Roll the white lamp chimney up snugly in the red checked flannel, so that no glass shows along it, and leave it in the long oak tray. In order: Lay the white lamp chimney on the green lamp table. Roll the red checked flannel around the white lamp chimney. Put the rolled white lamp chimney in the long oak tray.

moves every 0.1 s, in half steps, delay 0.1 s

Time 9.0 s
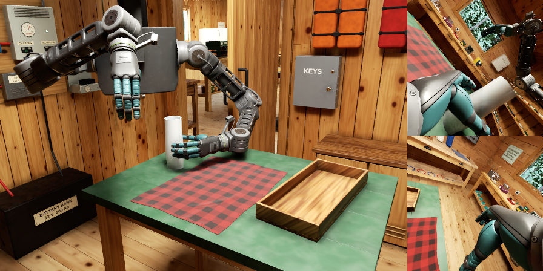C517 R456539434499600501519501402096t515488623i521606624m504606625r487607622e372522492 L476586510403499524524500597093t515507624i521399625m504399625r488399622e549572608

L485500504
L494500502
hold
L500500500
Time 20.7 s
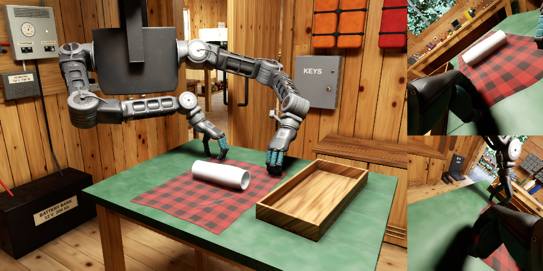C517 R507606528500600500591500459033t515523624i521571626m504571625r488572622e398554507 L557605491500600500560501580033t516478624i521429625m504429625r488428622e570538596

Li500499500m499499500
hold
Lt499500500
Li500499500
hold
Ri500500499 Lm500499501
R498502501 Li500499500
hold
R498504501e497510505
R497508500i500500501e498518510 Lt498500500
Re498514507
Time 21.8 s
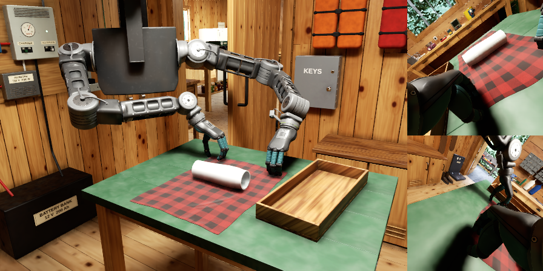C517 R507606528501600500591500459033t515523624i521571625m504571625r488572622e398555508 L557605491500600500560500580034t516478624i521429625m504429625r488428622e570537596

R497508500498500501500 Lm500498501
hold
hold
R500508500t500504500i500495500m500495500r500495500 L497508500t499495500i500504500m500504500r500506500
R502508499 L496508498m500505500
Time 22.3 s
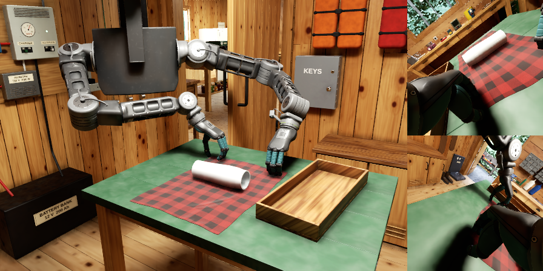C517 R507606528500600500591500459033t515522624i521571625m504571625r488572622e398556508 L558605491500600499560501580034t515478624i521429625m504429625r488428622e570538596

R503508497i500495500m500495500r500495500 L496508498i500504500r500506500
R503508497t500505500i500494500m500495500r500495500 L495508497t500494499i500504500m500505500r500506500
Ri500494500m500495500r500495500 L493508495t500494499i500504500m500505500r500506500
R500508497t501505500i500494500m500495500r500495500 L493508495i500504500m500505500r500506500
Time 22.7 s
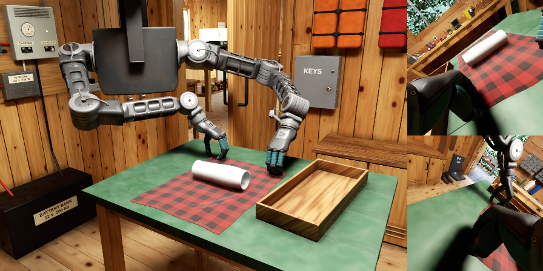C517 R508606528500600500591500459026t514524624i521565626m504565625r488566622e399556509 L557605491500600500560500580028t515476625i521433625m504434625r488435622e570538596

R502510496t501506500i500494500m500495500r500495500 L495508497t500495500i500504500m500504500r500506500
R503510497i500493500m500495500r500495500 L494508499i500503500m500504500r500506500
R500510497t500506500i500493500m500495500r500495500 L493508498t500495500i500503500m500504500r500506500
R500510497t500507500i500493500m500495500r500494500 L493508498t500493499i500504500m500505500r500506499
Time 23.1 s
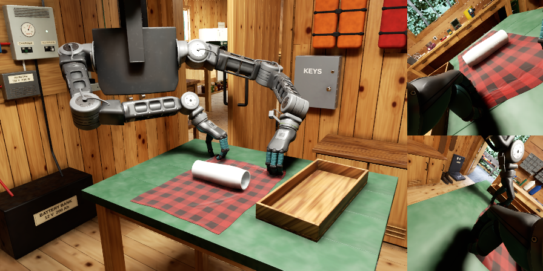C517 R510606527500600500591499459016t515528625i521559626m504559625r488560622e400556509 L557605489500600500560500580020t515474625i521438625m504440625r488443622e570539595

R499510498t500507500i500492499m500495500r500494500 L492508496t499492499m500505500r500506499
R499510498t500507500i500492499m500495500r500494500 L492508496i500504500m500505500r500506500
R502510499t500507499i500493498m500495500r500494500 L493508498t500494500i500504500m500505500
R503510497t500509499m500495500r500494500 L493508498t500494500m500504500r500503500
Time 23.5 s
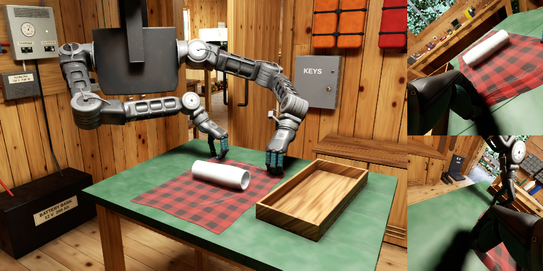C517 R510606527500600500591500459004t515533625i521552626m504553626r488553622e400555509 L556605488500600500560500580010t515469624i521443625m504446625r488450621e569540594

Rt500510499m500495500 Lt500493499i500504500m500505500
Rt501511499 Lt500492499i500504500m500505500
R496502498t501510497i500497499m500498499 L496500501t500492499i500504500
R495492497t502516495i499494498m500496498 L496490501i500504500
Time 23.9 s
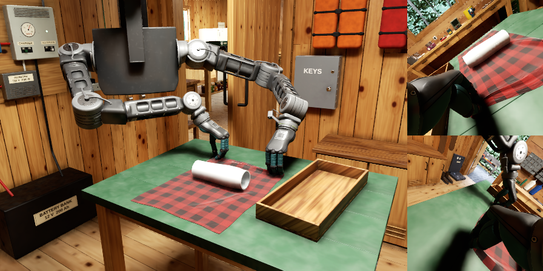C517 R511606527500600500591500459000t514534626i521548625m504549626r487547622e401555509 L555605488500600500560500580002t515466625i521447625m504451625r488453622e569541594

R495476497499500498500t502521493i499490496m501494497 L496474498t500493499i500505499
R497462497t502522493i499489496 L499462496t500493499
R499466496 L499464496t500493500
R500476497m500494497 L499476498t500494500
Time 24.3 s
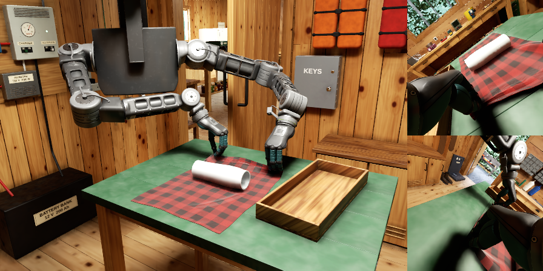C517 R510601526500600499591499459000t514537626i522549625m504549626r488547622e400553508 L555600488500600500560500580000t515461625i522450625m504452626r488453622e570539594

R497488500t503520493 L499488498t500493499
Lt500494498i499503499m500502499
Ri497492497 L500500500t500498499i499500500m500498500r500497500
hold
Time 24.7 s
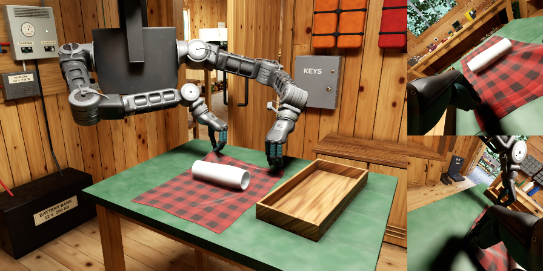C517 R510598526501600499591499459000t513537626i523546624m504549626r488547622e400551507 L554597487500600500560500580000t515459626i522449626m504452626r488453622e570538594

Lr500497500
Lt500497499i500502499m500499499
hold
Lt501496499
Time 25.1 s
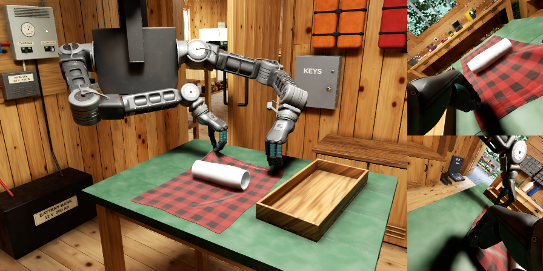C517 R510598526501600499591499459000t513538626i522547625m504549626r488547622e400551507 L554597487500600500560500580000t515459625i521448626m504450625r488449621e570538594

Lt501495499i500503499m500501500
L500500500t501495498
hold
Lt500497499
Lt500496499
hold
Lt501496499i499503499
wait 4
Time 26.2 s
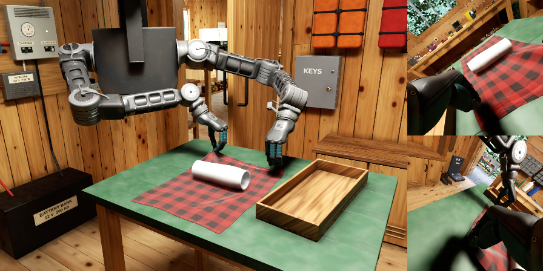C517 R510598526501600499591499459000t513538626i522547625m504549626r488547622e400551507 L554597487500600500560500580000t515458625i521448626m504450625r488449621e570538594

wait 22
Lt500497499i500503499
hold
hold
hold
Lt501496499
hold
hold
hold
hold
hold
hold
hold
hold
hold
hold
hold
L504500505t501497499
L508498509t500502500i500498500m500495500r500495501
L511498514t500512500i500488500m500486500r499486501
L510498515t500519500i501482500m500481500r500482500
L510498515i500483499m500483500r500488499
